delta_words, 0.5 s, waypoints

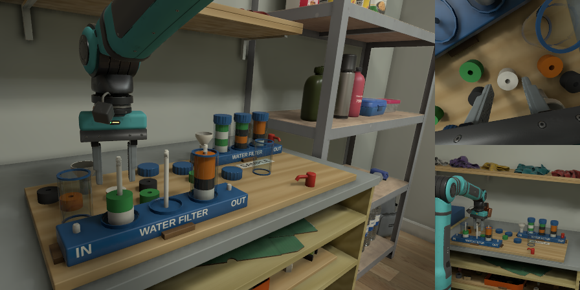R -183 201 511, 0 100 0, -92 0 -39, 47. Camera 267, 1 25 97, 100 -5 0

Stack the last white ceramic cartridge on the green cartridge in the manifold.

R left 1 down 27 away 1 tipaway 0
